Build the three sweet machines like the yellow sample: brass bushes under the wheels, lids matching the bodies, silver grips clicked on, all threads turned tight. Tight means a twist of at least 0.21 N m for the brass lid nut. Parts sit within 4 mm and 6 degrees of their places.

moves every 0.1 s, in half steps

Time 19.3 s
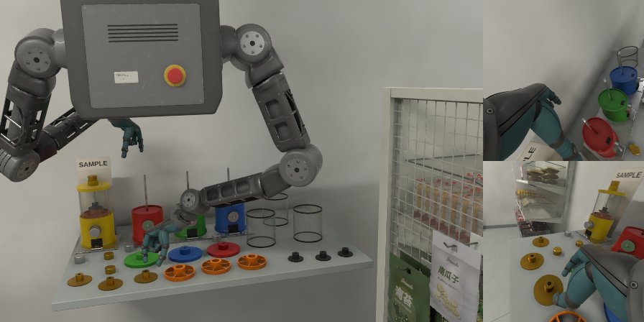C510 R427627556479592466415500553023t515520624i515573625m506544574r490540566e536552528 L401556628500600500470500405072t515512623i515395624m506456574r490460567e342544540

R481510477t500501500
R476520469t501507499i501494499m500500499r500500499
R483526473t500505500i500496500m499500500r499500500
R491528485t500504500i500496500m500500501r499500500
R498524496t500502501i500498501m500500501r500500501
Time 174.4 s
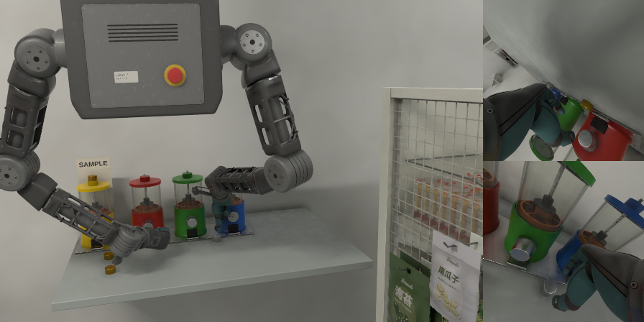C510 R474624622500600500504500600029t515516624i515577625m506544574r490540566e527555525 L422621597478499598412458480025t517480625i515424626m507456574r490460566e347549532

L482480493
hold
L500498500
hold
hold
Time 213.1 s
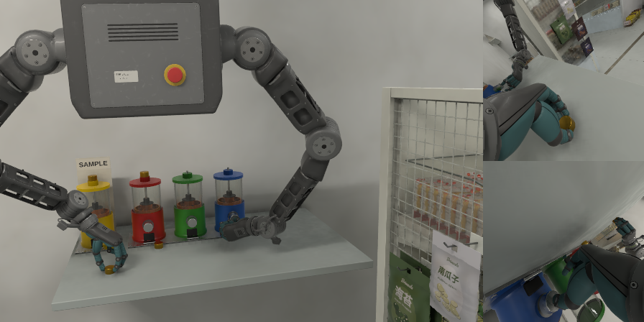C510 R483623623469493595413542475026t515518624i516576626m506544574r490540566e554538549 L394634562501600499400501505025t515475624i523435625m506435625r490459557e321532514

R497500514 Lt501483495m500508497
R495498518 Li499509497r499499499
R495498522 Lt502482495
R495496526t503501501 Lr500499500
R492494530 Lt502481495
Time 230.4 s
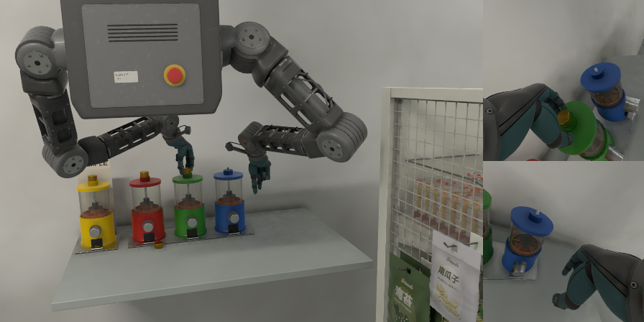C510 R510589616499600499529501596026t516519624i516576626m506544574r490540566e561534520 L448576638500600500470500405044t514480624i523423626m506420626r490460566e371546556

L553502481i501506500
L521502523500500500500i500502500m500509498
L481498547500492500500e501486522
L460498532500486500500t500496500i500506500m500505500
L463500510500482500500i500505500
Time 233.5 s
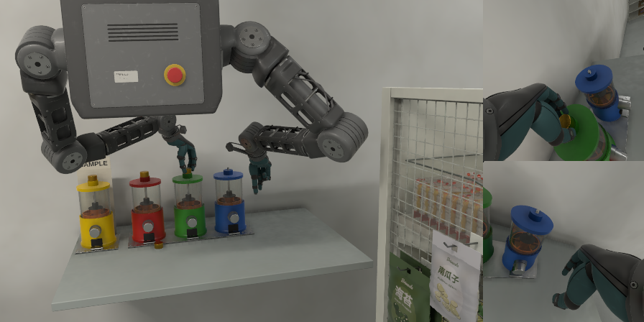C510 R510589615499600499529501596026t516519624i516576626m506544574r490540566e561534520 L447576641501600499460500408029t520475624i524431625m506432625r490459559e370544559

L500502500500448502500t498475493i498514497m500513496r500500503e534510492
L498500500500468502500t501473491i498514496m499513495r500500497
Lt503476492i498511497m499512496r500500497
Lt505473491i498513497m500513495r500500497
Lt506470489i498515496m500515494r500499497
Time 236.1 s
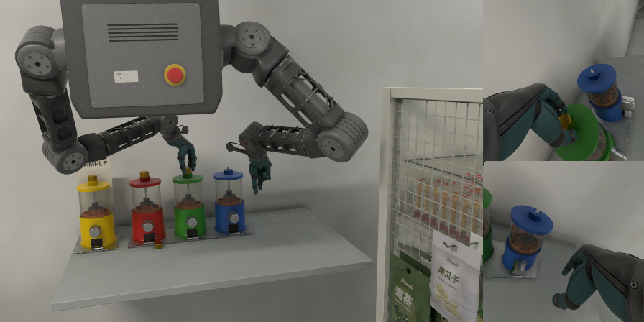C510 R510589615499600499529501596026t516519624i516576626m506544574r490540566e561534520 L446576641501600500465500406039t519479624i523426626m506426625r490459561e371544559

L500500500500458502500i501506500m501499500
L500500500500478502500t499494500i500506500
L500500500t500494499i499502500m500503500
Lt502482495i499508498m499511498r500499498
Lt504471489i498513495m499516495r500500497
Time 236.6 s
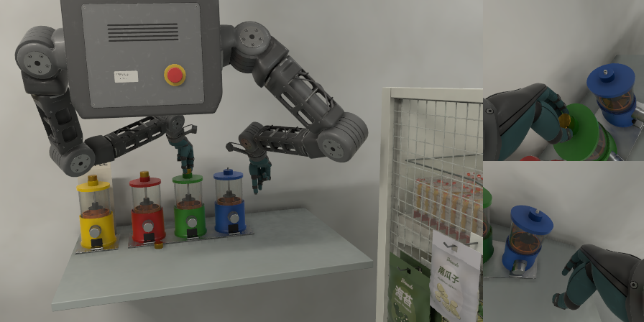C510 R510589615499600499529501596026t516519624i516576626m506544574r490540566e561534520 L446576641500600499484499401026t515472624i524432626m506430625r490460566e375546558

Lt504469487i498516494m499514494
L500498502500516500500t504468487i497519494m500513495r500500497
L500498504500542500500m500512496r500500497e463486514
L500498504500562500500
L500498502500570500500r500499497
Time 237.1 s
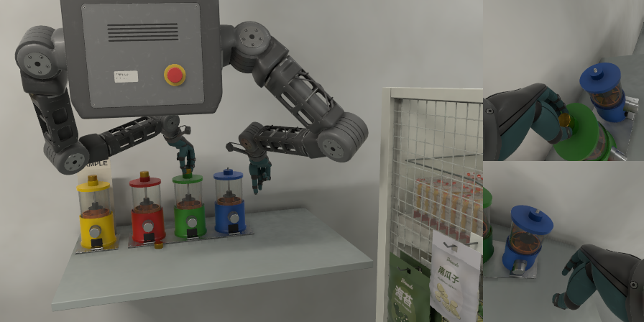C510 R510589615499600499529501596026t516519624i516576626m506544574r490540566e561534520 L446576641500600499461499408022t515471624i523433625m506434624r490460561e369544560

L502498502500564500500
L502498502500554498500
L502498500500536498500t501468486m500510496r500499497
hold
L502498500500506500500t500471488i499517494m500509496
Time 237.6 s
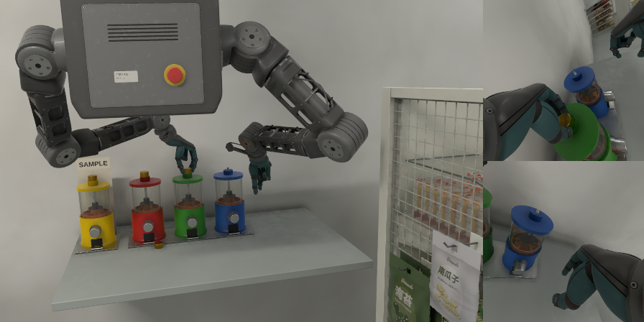C510 R510589615499600499529501596026t516519624i516576626m506544574r490540566e561534520 L446576641500600500429500430022t516470624i523433625m506434624r490458557e363540563

Lt500476491i499515495m500507497r500499499
Lt501473490i498516495m500509497
L502498502500502500500t503468486i497518494m500511495
L502498502500516500500t503471489i497516495m500510496
L502498502500532500500t503476491i498514496m500507497
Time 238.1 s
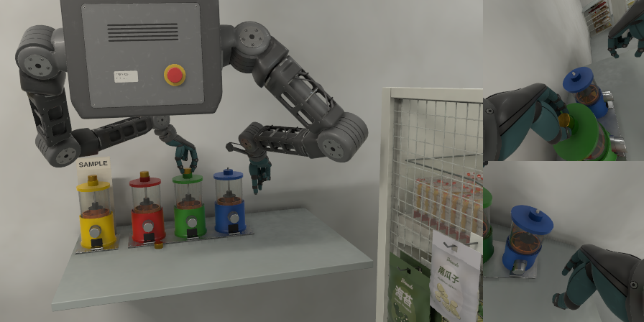C510 R510590615499600499529501596026t516519624i516576626m506544574r490540566e561534520 L446576641500600500426500433022t514470624i524433625m506434624r490457556e363539564

L502498502498540500500t503473490i498515496m500509497
L502498500498542500500t502469487i498518494m500510496
L502498500500542500500t501468487i498519494m500510496
L502498498500542500500
L502498498500532500500t500468487
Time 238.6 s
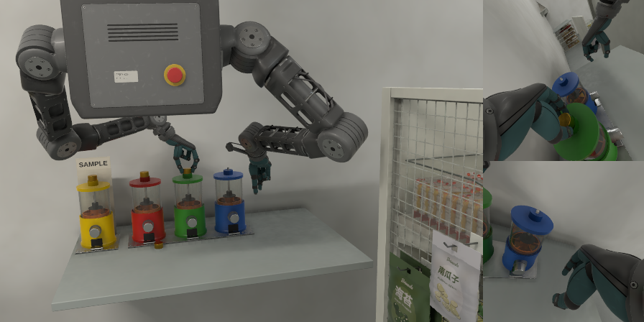C510 R510589615499600499529501596026t516519624i516576626m506544574r490540566e561534520 L446576642500600500407500462022t517470624i524432625m506434624r490457556e362535569

L504498498500522500500t499468487
L504498498500516500500
L502498498498516500500
L502498498498516500500
L502500500500500500500
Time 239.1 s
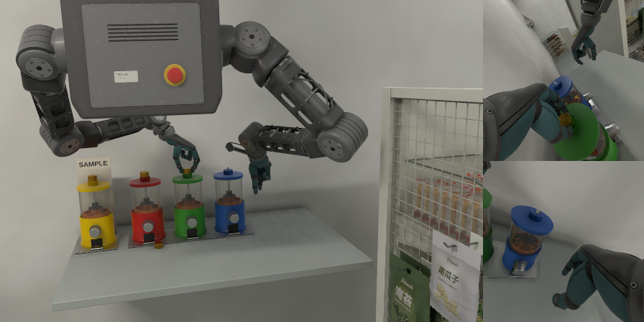C510 R510589615499600499529501596026t516519624i516576626m506544574r490540566e561534520 L446576642501600499403500477022t517470624i524432626m505435624r490457556e364533571

Lt497468486
hold
hold
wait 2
Rt499498501i500502500m500500502
Rt499490502i501511502m499502516 Lt496468486
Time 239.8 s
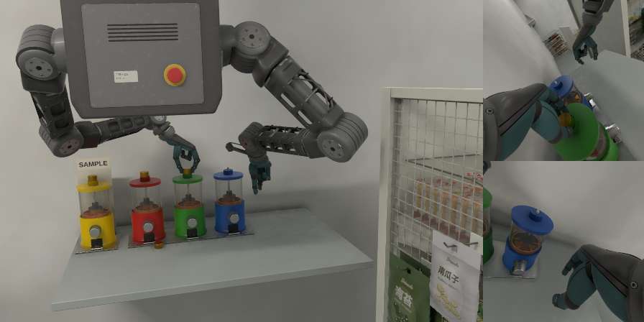C510 R510589615499600499529501596028t515517625i516577626m506543575r490540566e561534520 L446576642501600500404501474022t517470624i524432626m505435624r490457556e363533571

Rt500480501i505519501m498514537
Rt500474498i506524498m499545546
Rt500479497i507519497m501558533
Rm502547514
Rm502524501
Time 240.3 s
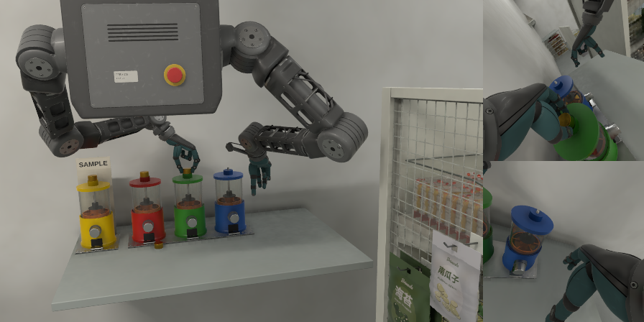C510 R510589615499600499529501596096t515489623i524606624m506602626r490540566e561534520 L446576642501600500404501474022t517470624i524432626m505435624r490457556e363533571

hold
Lt495468486
Rm500501500
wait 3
R479506487t500510501i500495501m500494500 Lt495476491i498515496m501507498
R452516471t500517501i500488501m500488500 Lt498492498i499505499m500502499
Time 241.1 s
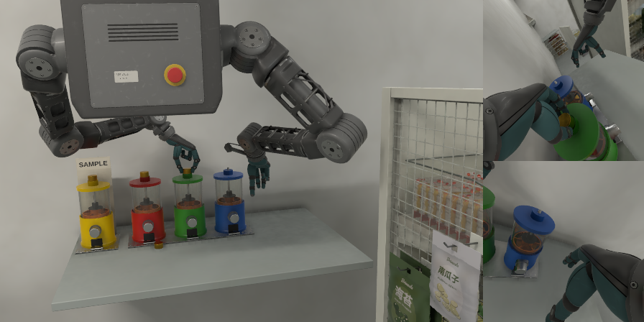C510 R507590613499600499529501596094t515494624i524602625m507603625r490540566e561534519 L446576642501600500404501474022t516471624i524433626m506435624r490457556e363533571

R420526454i500487501m500488500 Lt500501500i500499500m500499500
R403530445t500513500i500489500m500488500 L500494500t500503500i500497500m500497500
R391534438t500514500i500489500m500488500e433544478 L498474498t500504500i500495500m500494500
R389536438t500508500i500489500m500488500e429542478 L494446500t499509500i500491500m500489501r500502504
R389536438t500507500i500489500m500488500e427538478 L476416499i500495500m501490501r500503506
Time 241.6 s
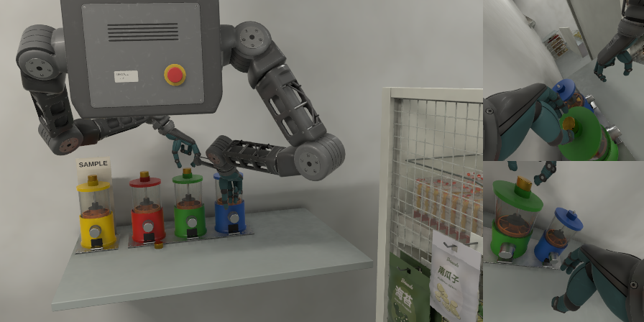C510 R482598599500600500529501596054t515514624i524583626m507583625r490540566e546545514 L446569642501600500403500474039t516479625i524425626m505426625r490458558e363532572

R389538438500500500500t500504500i500501500m500499500e421536478 L456400492t499505500m501496501r500503507
R385540450t501512499i500499499m500498499r500500498e415536487 L437394486r500501506
R382546467t501500500i500498500m500498500r500500501e406536499 L429398486m500502500
R380550491500500500500t501505499i499492499m500493499r500500499e401534519 L417406485r500499503
R381552513t500498500i500499500m500500501r500500501e409532555 L407414483
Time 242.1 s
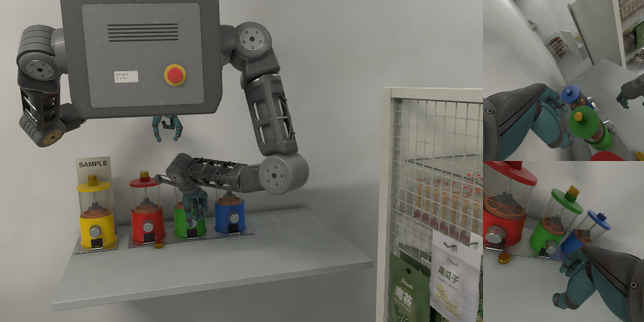C510 R453609591500600500530500596041t516521624i523577625m507577625r490540565e523554513 L428544638500600500403500474043t515482625i524424626m506424625r490460565e350525572

R390554540t499497500i500499500m500499500e412528575 L397428480
R401556559t499496501e408520577 L393436480
R408554565500500500500m500499500 L393444480
R414550563 L399450480
R433540552e432496566 L421460486
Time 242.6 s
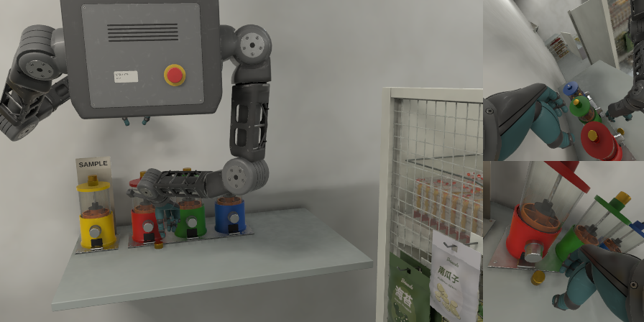C510 R428622606501600500530499596045t515517625i524577625m507577625r490540566e500558531 L402529634501600500403501474043t515482625i524424626m506424625r490460566e333519565

R454528538e461492562 L447472489
R481514521e484494539 L474486495
Re495498514 L492496498500500500500
R500502498500500500500
hold
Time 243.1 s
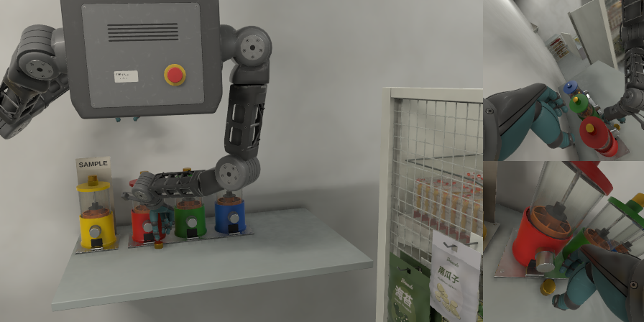C510 R424625610501600501530499596045t515517625i524577625m507577625r490540566e494557540 L397526633501600500403501474043t515482625i524424626m506424625r490460566e329517563

hold
R492506502
R486514501t500501500e491496520
R482524503i500499500m500499500e490494532
R488534505t500505500i500495500m500495500e492494538
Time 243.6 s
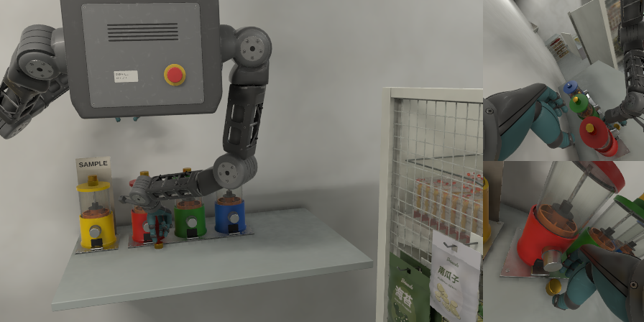C510 R422628611501600501530499596044t515518625i524577625m507576625r490540566e493556543 L397526633501600500403500474043t515482625i524424626m506424625r490460566e329517563

R494536504t500505500e494494536
R498532502t500505500i500495500m500495500e498494532
R502520502t500505500i500495500m500495500e501496520
Rt500505500i500495500m500495500
Rt500499500i500496500m500495500
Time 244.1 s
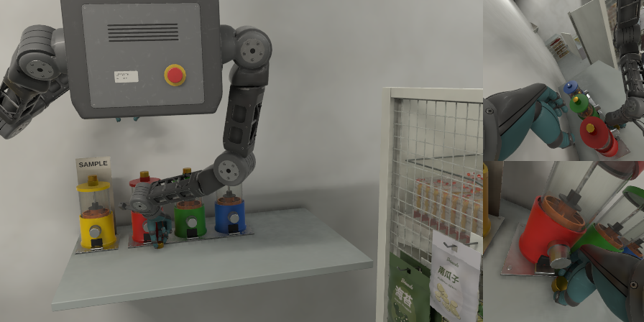C510 R421633612501600502530498595029t515525625i523569625m506568625r490540566e492555549 L397526633501600500403501474043t515482625i524424626m506424625r490460566e329517563

Rt500498500i500496500m500495500
Ri500496500m499500500
Ri500495500m500501500
hold
Ri500495500
Ri500494500
Ri500494500
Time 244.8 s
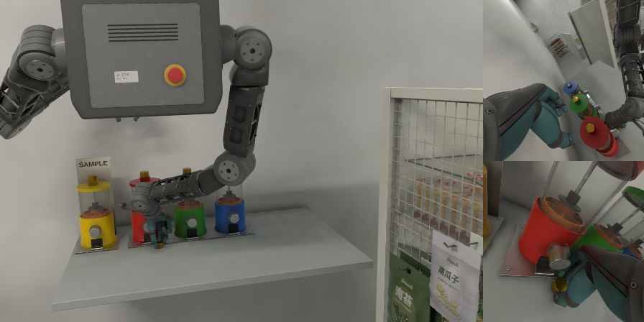C510 R421633612501600502530498595029t515522625i524565626m506568625r490540566e492555549 L397526633501600500403501474043t515482625i524424626m506424625r490460566e329517563

Rt500506499i500497499m500498499
Rt501514497i499494498m500494498r500500498
Rt502521495i499491497m499491497r500500497
Rt502521494i498488496m499491497
Ri498487496r500500497
Rr500500497
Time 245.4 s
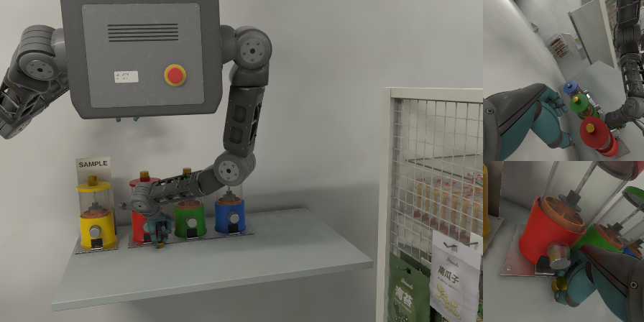C510 R421633612501600502530498595024t515526624i524565626m506565625r490540563e492555549 L397526633501600500403501474043t515482625i524424626m506424625r490460566e329517563

R501502490t502519495i498488497
R505484476m500491497r500500497
R512458465i498487496
R530428464500492500500
R552410473500482500500m500492497r500501498
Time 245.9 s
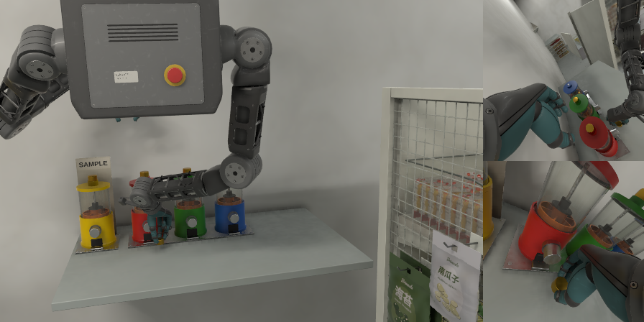C510 R424626606501600501528499596024t515525624i524564626m506564625r490540559e499557545 L397526633501600500403500474043t515482625i524424626m506424625r490460566e329517563

R577406488500470500500e624496497
R592406501500462500500e640482512
R598406509500458500500r500501499e645468518
R598406509500458500500e641454518
R595406513500458500500e637438524
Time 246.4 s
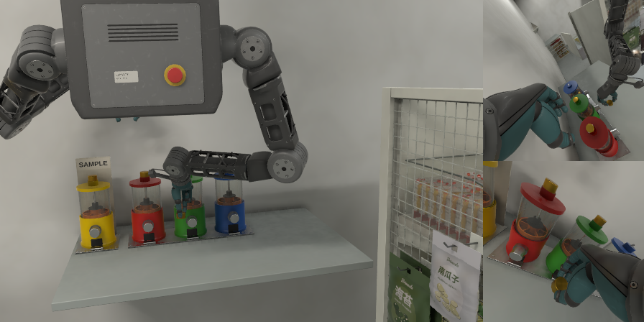C510 R443605605500600501500499600024t515525624i524564626m506564625r490542557e533552546 L397526633501600500403501474043t515482625i524424626m506424625r490460566e329517563

R595406523500458500500r500501499e633422529
R588408543500454500500
R579412562500452500500
R563422588500454500500
R550430603500456500500
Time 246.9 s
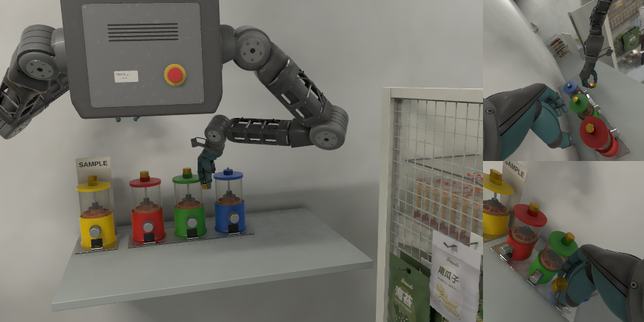C510 R467581616501600501458499591024t515525624i524564626m506564625r490543556e561529555 L397526633501600500403501474043t515482625i524424626m506424625r490460566e329517563

R540440614500458502500
R536444618500458502500
R540460616500458500500
R544474605500460500500
R548496575500468502500
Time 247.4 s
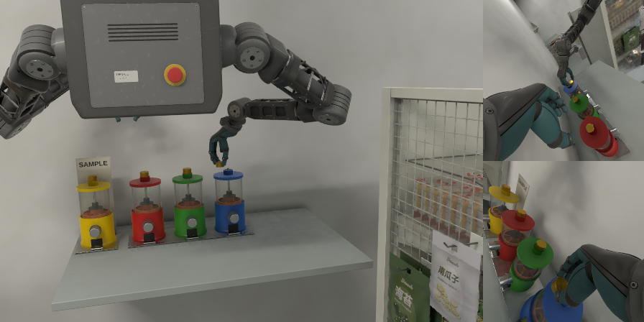C510 R478569645500600501428499570024t515525624i524564626m506564625r490543556e565516569 L397526633501600500403500474043t515482625i524424626m506424625r490460566e329517563

R544508544502478502500
R527512518502488500500
R510506505
hold
hold
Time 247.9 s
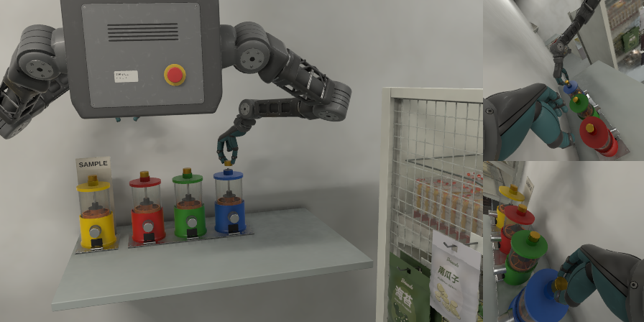C510 R484570651499600502421498562024t515525624i524564626m506564625r490543556e565514570 L397526633501600500403500474043t515482625i524424626m506424625r490460566e329517563

hold
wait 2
R498502500498500500500
R496504502
R498508502
R500510500
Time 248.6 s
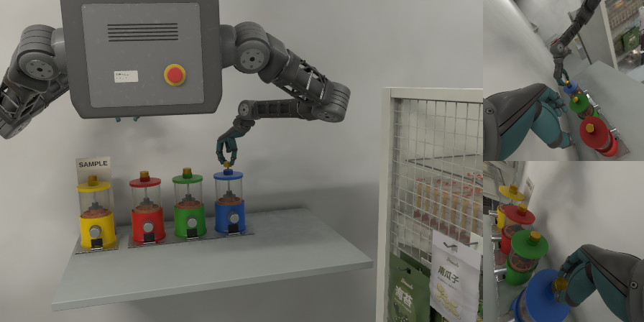C510 R483571651499600501421499562024t515525624i524564626m506564625r490543556e564515570 L397526633501600500403500474043t515482625i524424626m506424625r490460566e329517563

R502510500
R500510500
R500510500
R500510500
hold
R500500500
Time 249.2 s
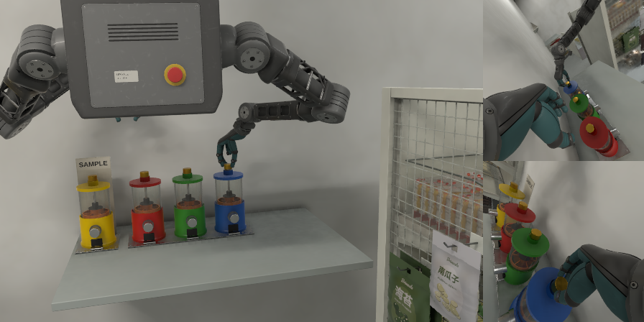C510 R483573651499600501421499562024t514525624i524564626m506564624r490543556e564516570 L397526633501600500403501474043t515482625i524424626m506424625r490460566e329517563

hold
hold
hold
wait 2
R500500498498534498500e493524484
R500500498498570498500e485546473
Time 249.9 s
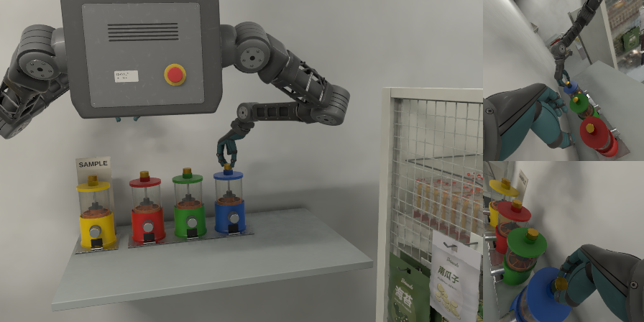C510 R483573651500600500431500572024t514525624i524564626m506564625r490543556e564517569 L397526633501600500403501474043t515482625i524424626m506424625r490460566e329517563

R500502498498596498500e468570466
R502502498500604500500t503515496i499491497m500494497
R502502498500596500500t501505499i499497499m500498499
R502500498500578500500t500499500i500501500m500501500
R500500500500550498500t500496500i500503500m500503500
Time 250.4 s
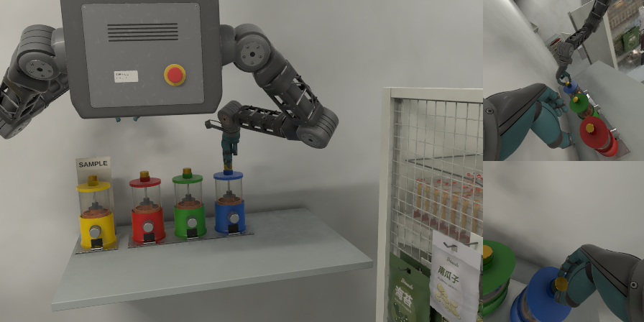C510 R484573651500600500501500600027t513524624i524566626m506566625r490543556e553532564 L397526633501600500403500474043t515482625i524424626m506424625r490460566e329517563

R502500500500526498500t501495500i500504500m500504500
R516500499t502493500i499510499m500508500r500498504
R530502502t501497500i499508500r500499505
R533506522t501499500i500504500m500504501r500500507
R520508539r500499506
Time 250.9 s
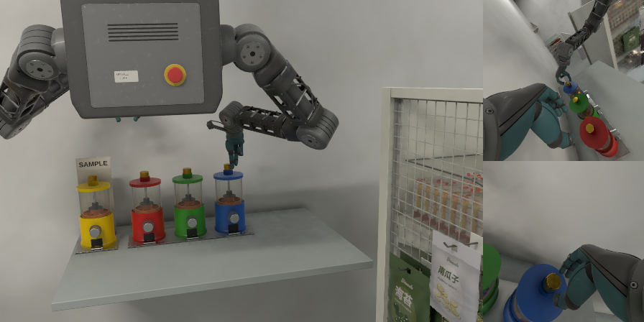C510 R489574653501600500507500600041t515519624i524575625m506575625r490542562e553533564 L397526633501600500403501474043t515482625i524424626m506424625r490460566e329517563

R489504525500496500500r500499505
R458502494500492500500
R440502495500488500500t502502500
R434500506500488502500t507502501
R449498473502488502500t508506501
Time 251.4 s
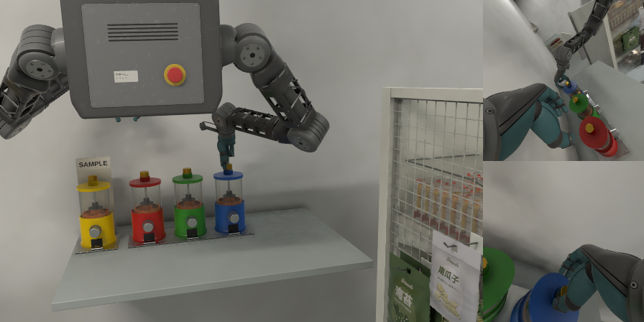C510 R478574655500600500499500600044t514516625i524574625m506574626r490541565e547535568 L397526633500600500403500474043t515482625i524424626m506424625r490460566e329517563

R478496427502488500500t506509500
R521504437500488500500t501503500
R552502493500488500500t499500500e551468483
R579500514498490498500t498499500
R588500503498490498500m498494499
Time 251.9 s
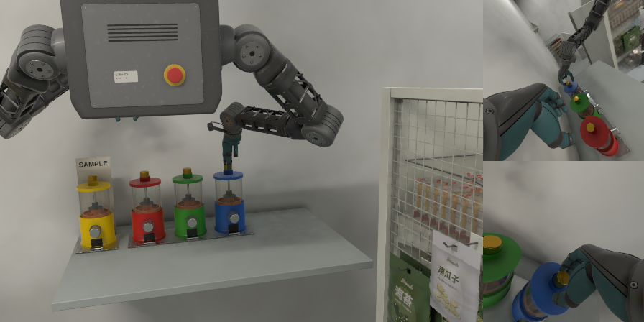C510 R487574647501600500489500599043t516520625i525581626m506576626r490541565e557531562 L397526633501600500403501474043t515482625i524424626m506424625r490460566e329517563

R544502530498490500500m499494498
R492502574500490500500i498492499m500499499
R455498558500490500500
R450498503500488500500i500499500
R445500481500488500500i500501500
